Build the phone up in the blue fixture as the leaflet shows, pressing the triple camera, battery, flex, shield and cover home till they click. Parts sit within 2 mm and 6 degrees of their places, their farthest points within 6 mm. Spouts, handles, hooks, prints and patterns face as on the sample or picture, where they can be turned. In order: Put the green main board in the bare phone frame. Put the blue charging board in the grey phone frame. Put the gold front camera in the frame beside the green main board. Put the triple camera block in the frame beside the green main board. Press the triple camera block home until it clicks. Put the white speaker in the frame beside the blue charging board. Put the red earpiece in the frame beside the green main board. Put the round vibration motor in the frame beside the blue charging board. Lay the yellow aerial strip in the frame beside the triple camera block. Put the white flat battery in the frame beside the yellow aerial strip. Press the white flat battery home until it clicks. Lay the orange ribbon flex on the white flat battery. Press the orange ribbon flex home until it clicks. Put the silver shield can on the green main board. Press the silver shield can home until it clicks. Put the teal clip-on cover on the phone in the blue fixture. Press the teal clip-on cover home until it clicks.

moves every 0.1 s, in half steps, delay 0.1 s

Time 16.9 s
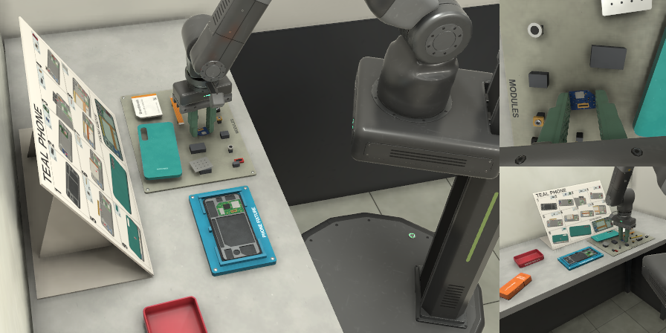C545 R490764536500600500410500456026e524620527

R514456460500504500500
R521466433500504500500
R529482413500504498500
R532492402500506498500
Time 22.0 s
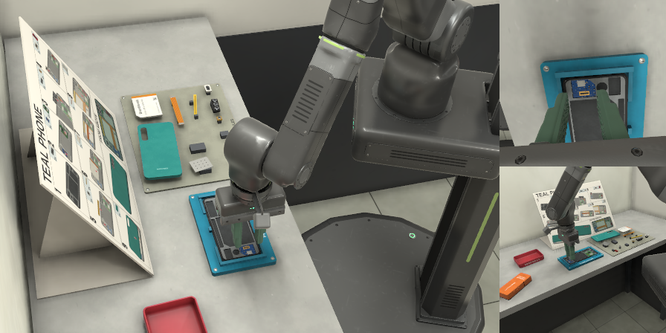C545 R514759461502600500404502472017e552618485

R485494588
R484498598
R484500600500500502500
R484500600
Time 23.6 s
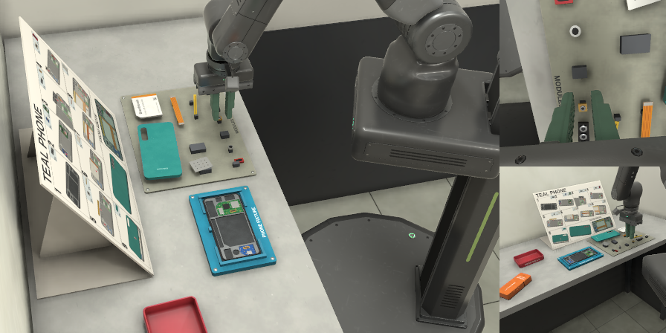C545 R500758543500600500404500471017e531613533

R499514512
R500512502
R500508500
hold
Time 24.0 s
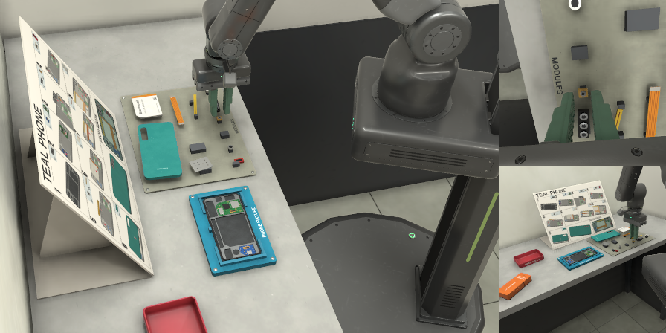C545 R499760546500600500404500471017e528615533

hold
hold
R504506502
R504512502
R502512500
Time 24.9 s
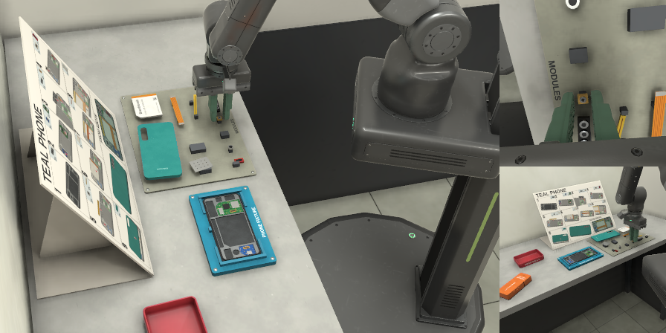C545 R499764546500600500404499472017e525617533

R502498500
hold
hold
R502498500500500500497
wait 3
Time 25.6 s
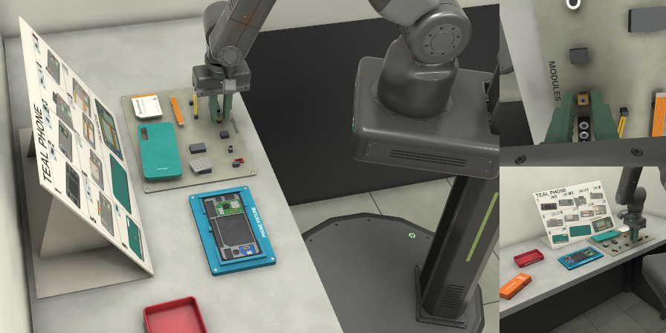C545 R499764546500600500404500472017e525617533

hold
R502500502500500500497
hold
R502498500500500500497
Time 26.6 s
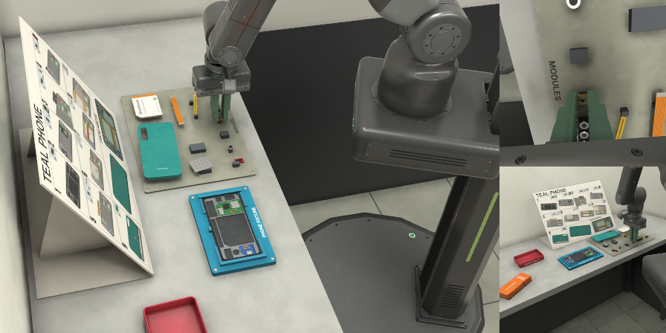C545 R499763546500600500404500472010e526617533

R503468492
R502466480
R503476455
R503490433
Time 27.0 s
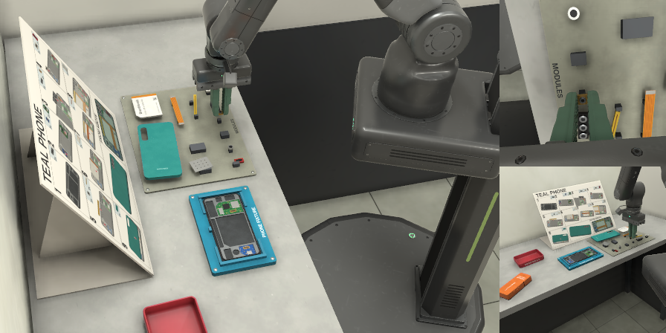C545 R500758542500600500404500472010e530613532

R503498417
R503500409
R504500405
R504498405
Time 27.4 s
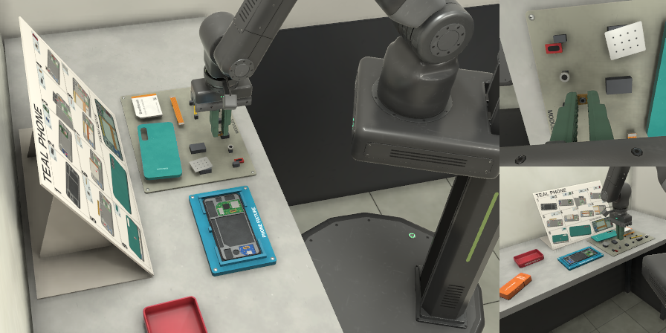C545 R500757521500600500404500472010e535613517

R504498407
R504498407
R505500409
R503500413
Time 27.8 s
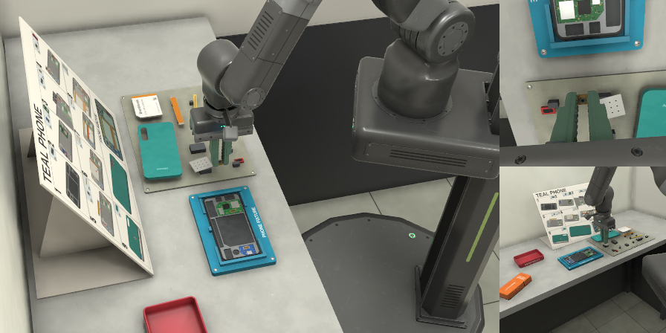C545 R500757500500600500404500472010e539614505

R503504429
R503508447
R501516472
R501522492
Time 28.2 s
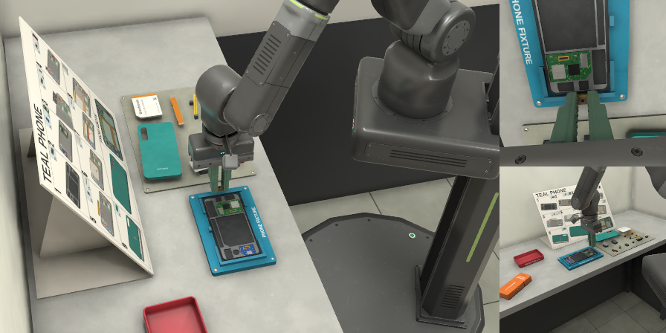C545 R501759488500600500404500472010e541617499

R502518500
R502510500
R502504502
hold
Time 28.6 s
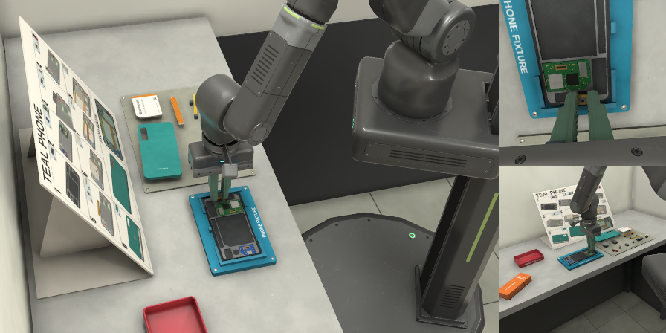C545 R501762487500600500404500472010e539620497

hold
hold
R502502502
R500506502
R500508500
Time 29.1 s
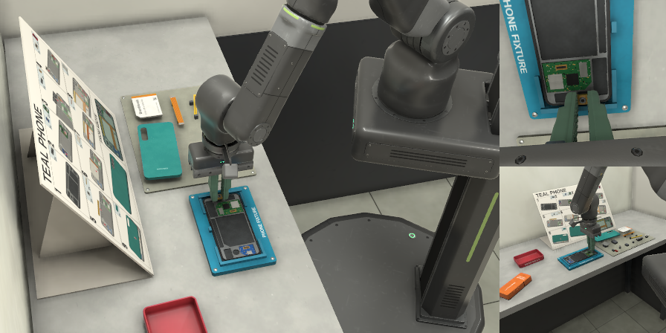C545 R501763488500600500404500472010e538620497

R500506500
R502502502
R502500502
hold
hold
R502500502500500500505
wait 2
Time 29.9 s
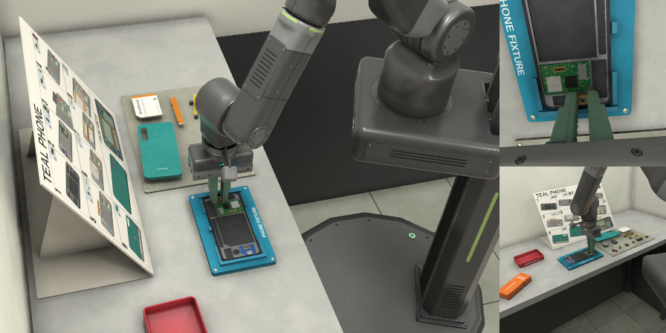C545 R501764487500600500404500472010e538621496

hold
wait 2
R502498502
R502492502
R500488500
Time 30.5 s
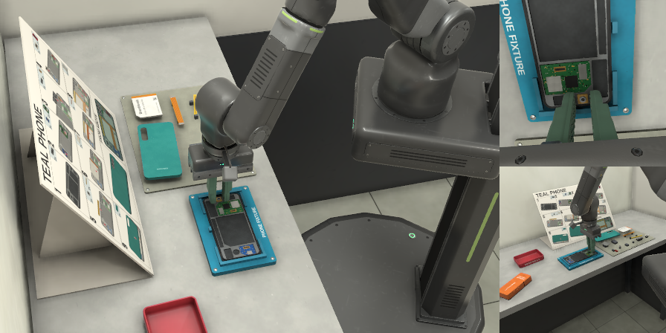C545 R501764488500600500404500472015e538620496

R500490500
R502494502
R502496502
hold
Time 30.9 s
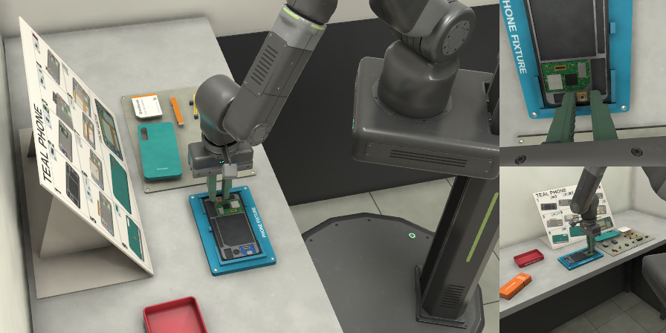C545 R501762487500600500404500472015e539620497

hold
hold
R502490504500500500505
R501482508
R500478524500502500500
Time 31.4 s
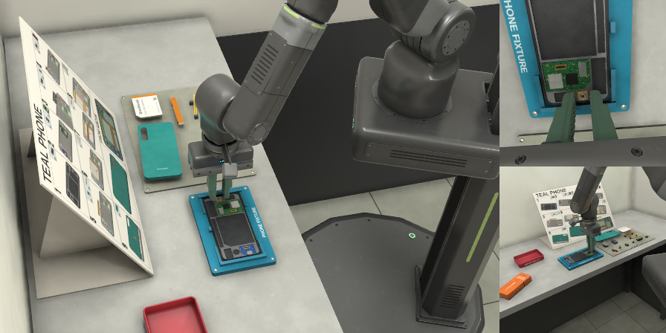C545 R501761488500600500404500472015e539618498

R499478546
R497486573498502500500
R497494591500504500500
R494498601
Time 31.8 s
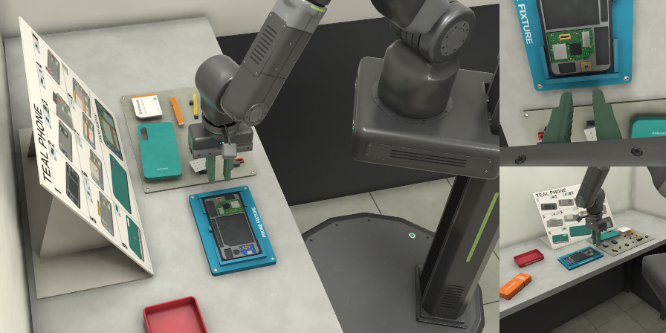C545 R500758500500600499404500474020e538615507

R495500603500502500500
R497500605500502502500
R497498605500504502500
R497498603
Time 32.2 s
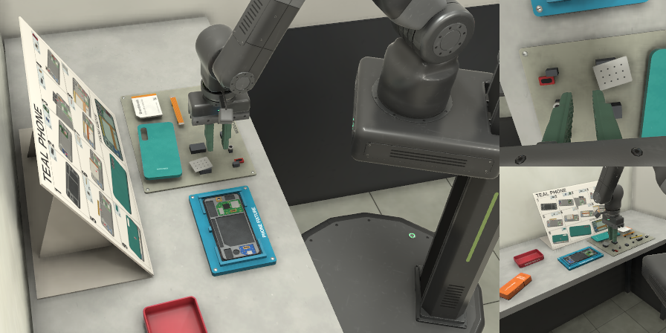C545 R499758522500600499403500476020e533613521

R497498603502502500500
R497498603502502500500
R496500599502504500500
R498502581
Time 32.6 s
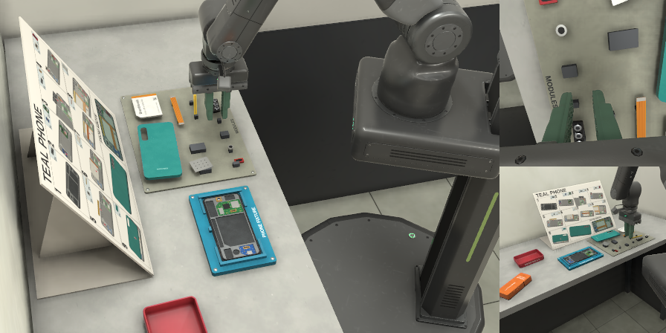C545 R498758545500600499402500478020e530613535

R500502558
R499508532500502500500
R499512512
R500512502
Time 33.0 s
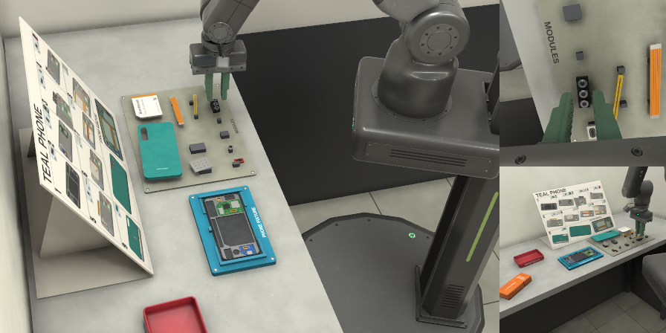C545 R497759556500600499402500479020e528614541

R502508500
hold
hold
hold
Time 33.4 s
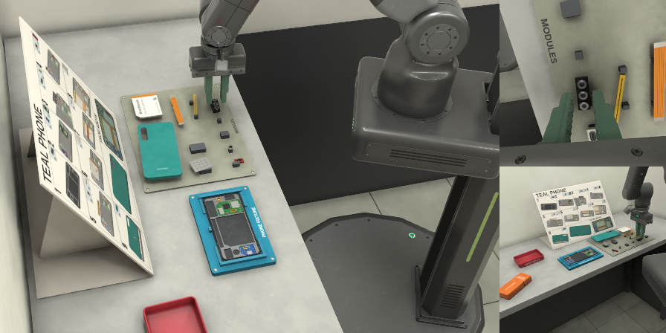C545 R497761556500600500402500480020e526616541

hold
hold
hold
R502500498
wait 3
R502504502
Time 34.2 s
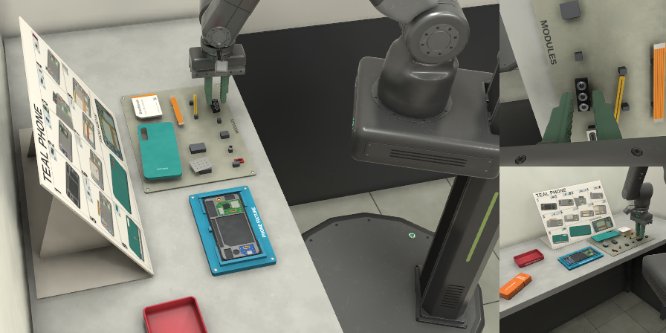C545 R497761556500600500402500480020e526616541

R500510502
R500512500
R502512500
hold
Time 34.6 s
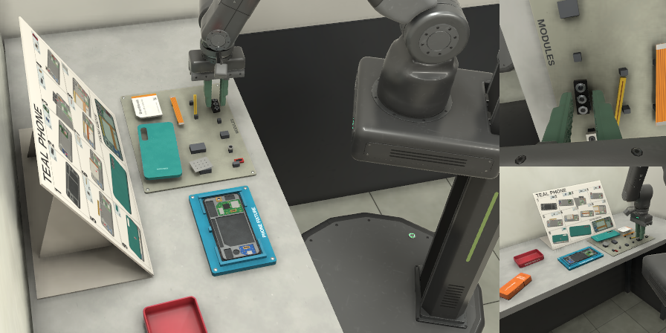C545 R497764556500600500402500480020e524618541

R502502500
R502500500
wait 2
R502498500500500502497
hold
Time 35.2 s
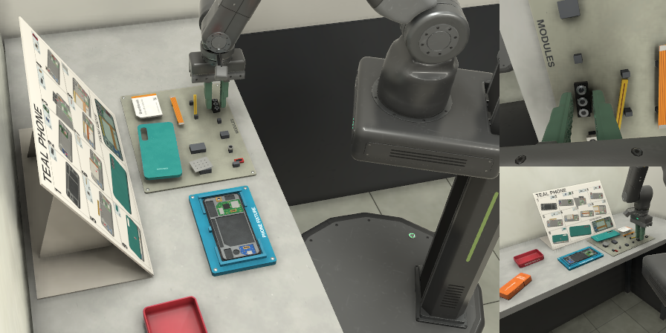C545 R497764556500600500402500480020e524618541

hold
hold
R500500500500500500497
hold
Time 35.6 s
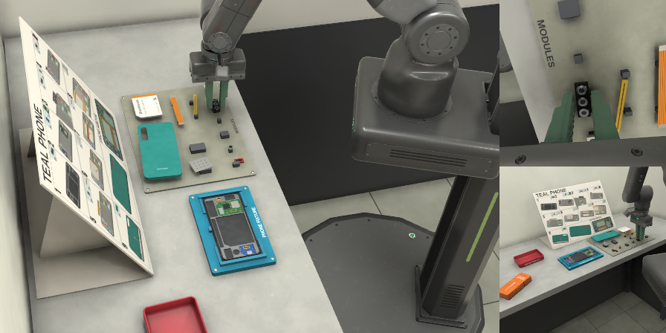C545 R497764556500600500402500480014e524618541

R502500500500500500497
hold
R502498502500500500497
hold
hold
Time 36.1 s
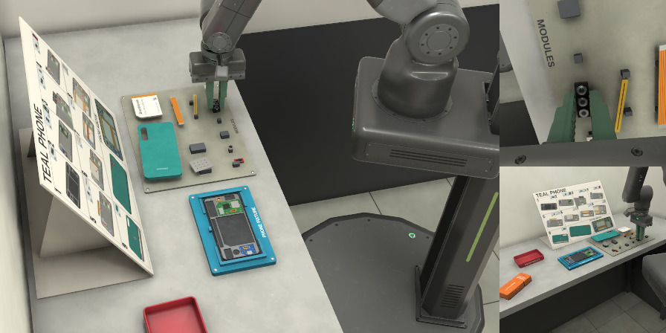C545 R497764556500600500402500480014e524618541

hold
R502490498
R502478496
R502468482500498500500
R502466462
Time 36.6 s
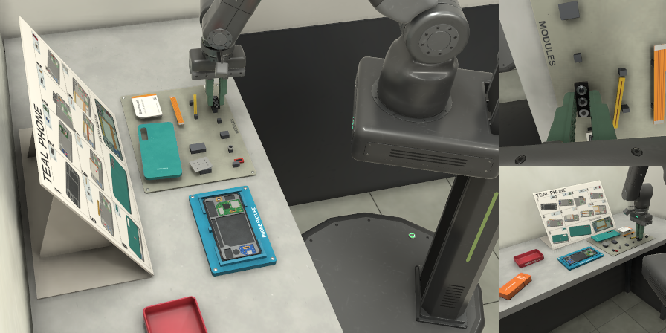C545 R497760554500600500402500479014e527615540

R502478438500498500500
R504492417500498500500
R502498407500498500500
R502498403500498500500
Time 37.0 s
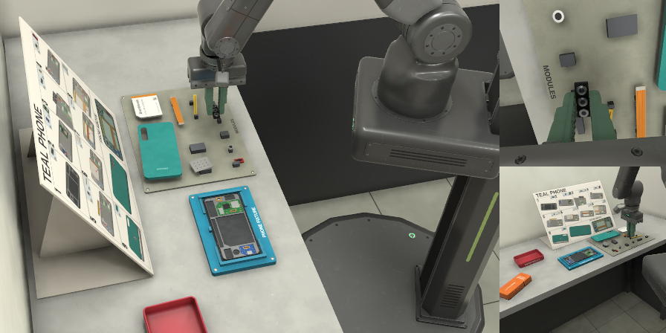C545 R497757540500600500403500478014e531613532

R502498403500496500500
R502498403
R502498403498498500500
R504500403498498500500
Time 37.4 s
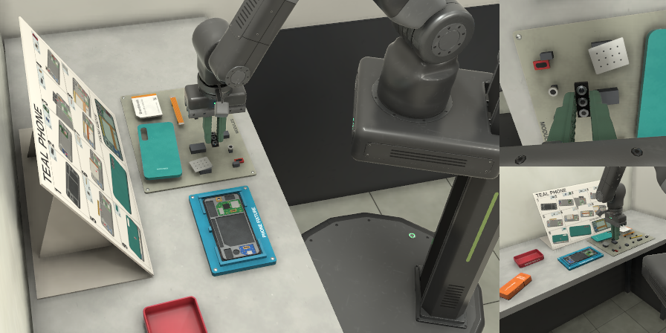C545 R497757518500600501403500476014e534613518

R502500403498498500500
R502498405498498500500
R502498405498496500500
R503500409
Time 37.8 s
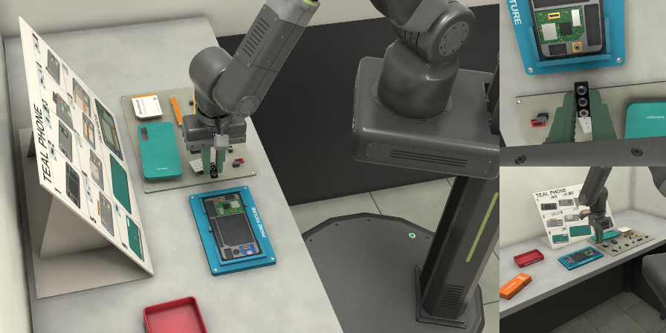C545 R497757494500600500404500473014e539616503

R503504427
R503508447500498500500
R501516472
R501522490
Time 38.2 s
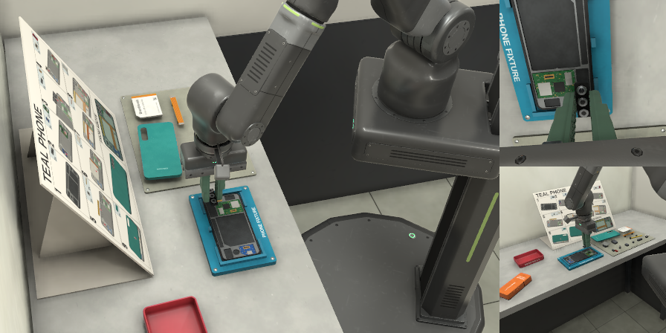C545 R497759482500600500404500472014e540618496

R502520500
R502512502
hold
hold
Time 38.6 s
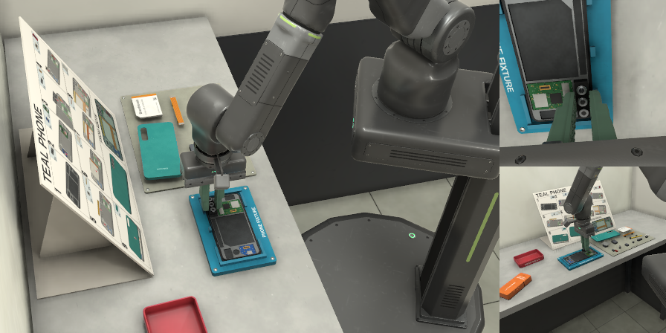C545 R497763481500600500404500472014e538622494

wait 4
R500498504
hold
hold
hold
R502502500
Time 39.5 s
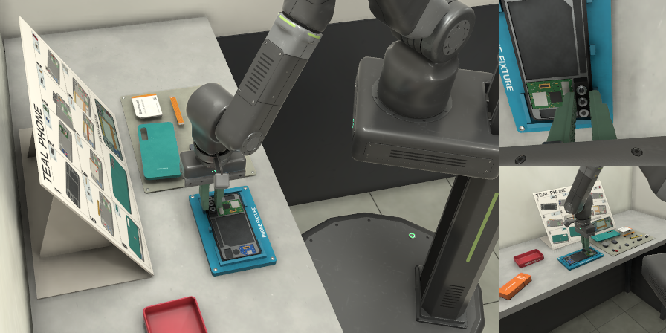C545 R497762482500600500404500472014e538622494

R504506500
R504506500
R502506500
hold
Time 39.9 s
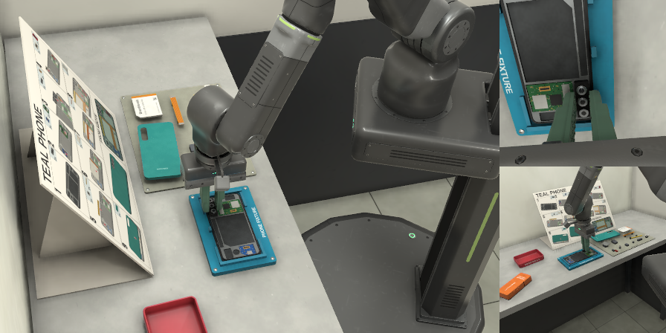C545 R498764481500600500404500472014e538623493

hold
hold
R502500502498500500504
hold
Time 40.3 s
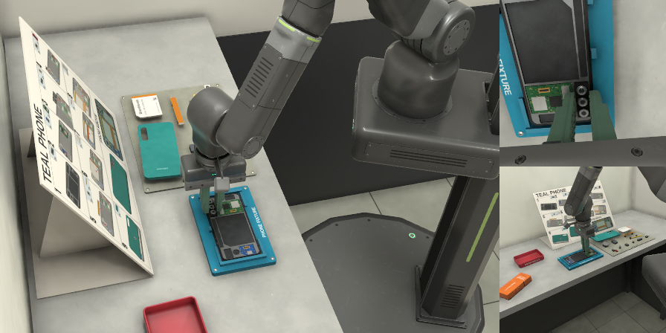C545 R498764481500600500404500472014e537623493

R502496502
R500490502
R500484502
R502486502
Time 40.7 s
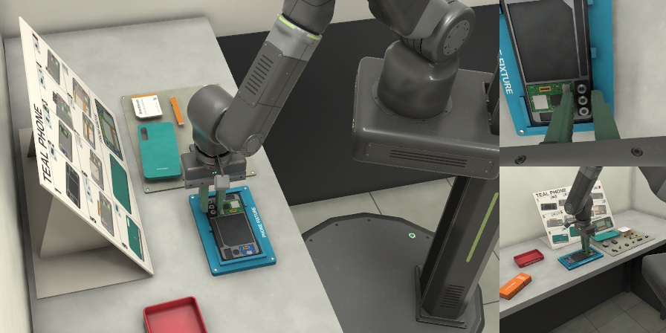C545 R497762481500600499404500472018e538621494

R502490502
hold
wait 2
R502498500500500500482
hold
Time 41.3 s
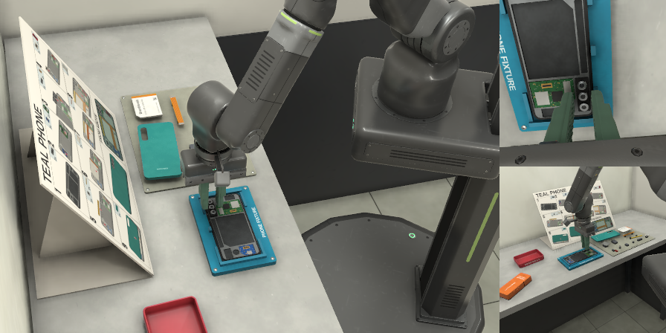C545 R498761481500600499404500472018e539621495

hold
R500500502
hold
hold
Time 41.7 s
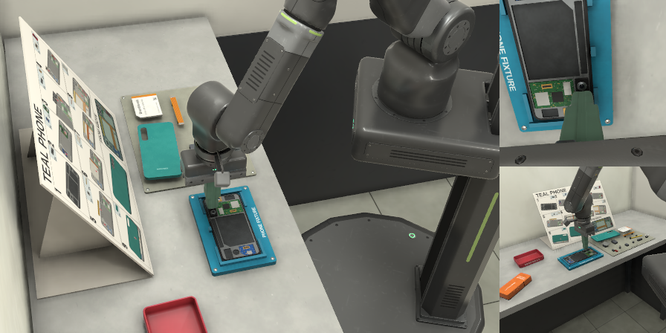C545 R497761481500600499404500472000e539621495

R502500502
R502506502
R500512502502500500500
R500514502
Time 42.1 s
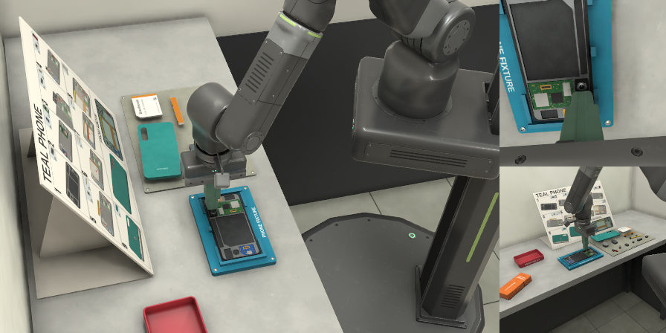C545 R497763481500600500404500472000e538622494

R502516502
R502522502
R502530502
R502534502
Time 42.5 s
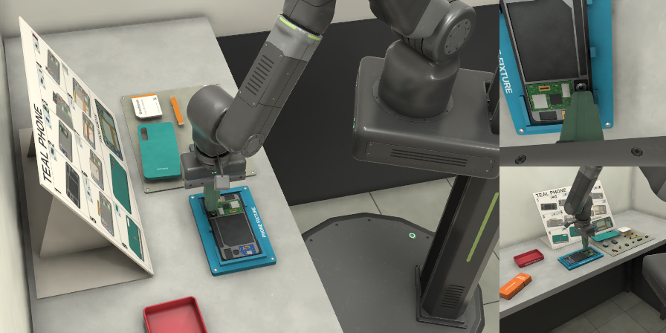C545 R497763481499600500404499472000e538622493

R502536502
hold
R502532502
R502522502
R502512502500500498500
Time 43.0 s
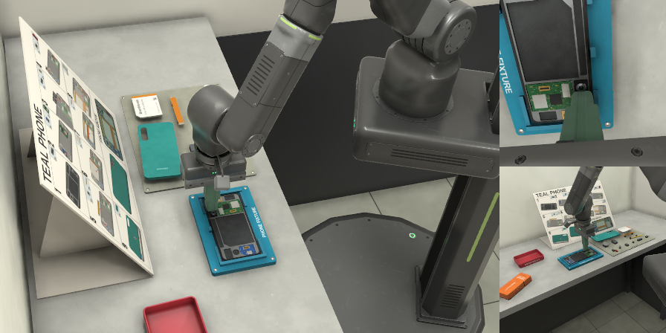C545 R497763481499600500404499472000e538622493

R502506502
R502502502
hold
hold
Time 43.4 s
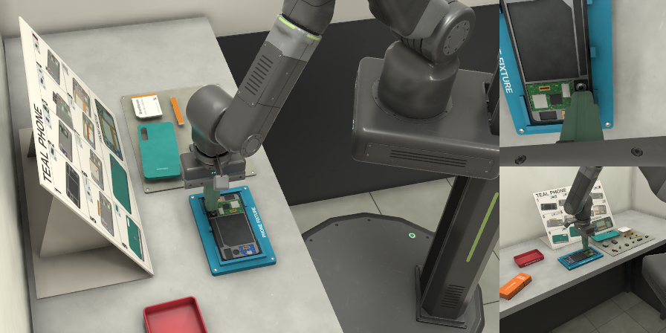C545 R497763481500600500404500472000e538622494

R502492502500500500519
R500482504
R502474516
R501472532
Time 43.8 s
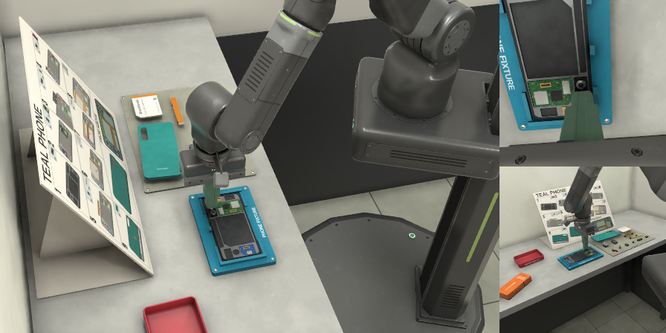C545 R497761482500600500404500472000e539621494

R498480557
R496492581
R496498597
R495500603
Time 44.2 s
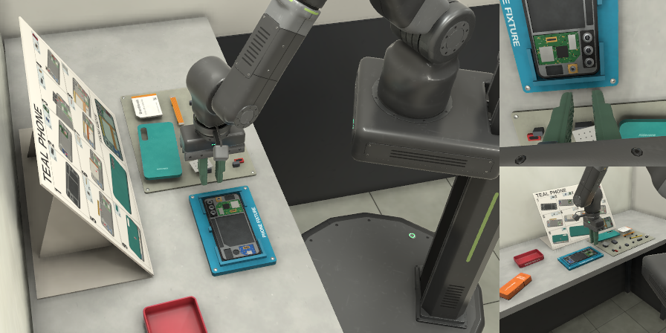C545 R496758499500600500404500472019e537616505

R495500603
R495500605
R495498605
R497498605
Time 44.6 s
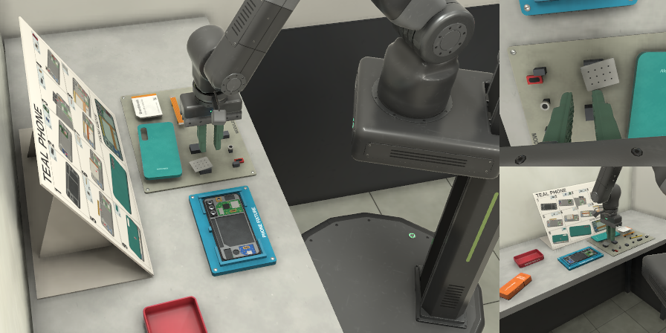C545 R495758522500600500404500472019e532614519

R497500605
R495500605
R495498603
R497498603
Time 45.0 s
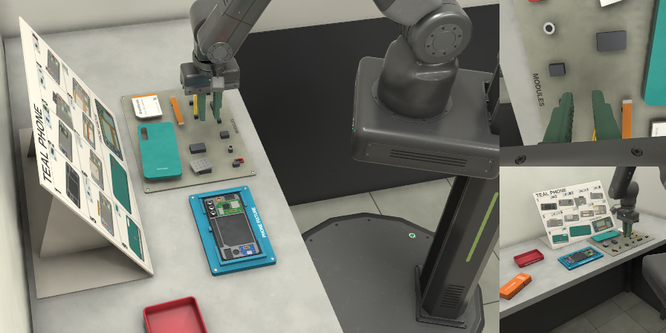C545 R494758545500600500404500472019e529614534

R497498603
R496500599
R496502581
R498504561
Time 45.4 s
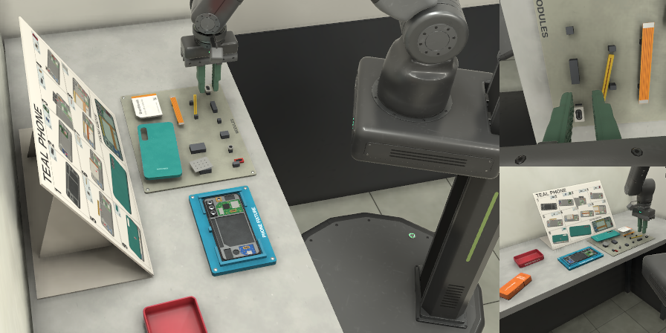C545 R492758565500600500404500472019e527615548

R500510534
R501516514
R500514502
R502510500
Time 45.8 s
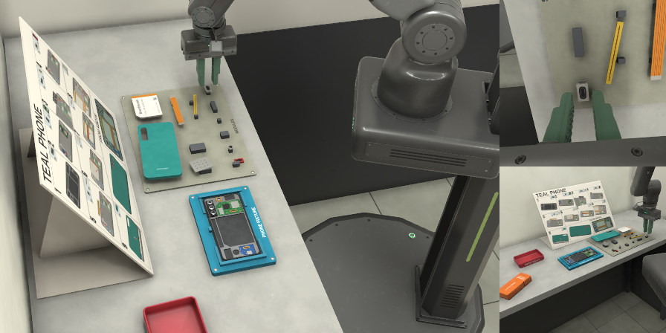C545 R492761570500600500404500472019e525617551

hold
hold
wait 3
R502500498
hold
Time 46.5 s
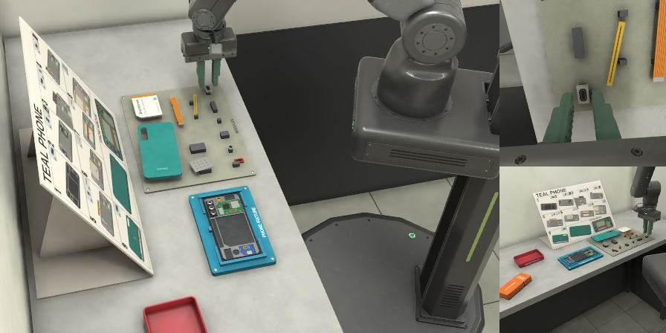C545 R492761570500600500404500472019e524618551

hold
hold
R500504500
R500508500500500502500
R502510500
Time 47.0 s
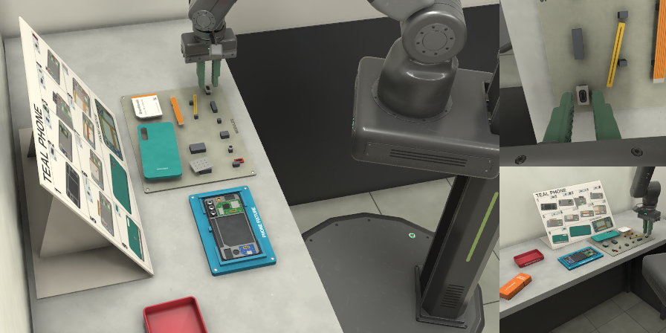C545 R492762570500600500404500472019e523619551

R504508500
R502506500
hold
hold
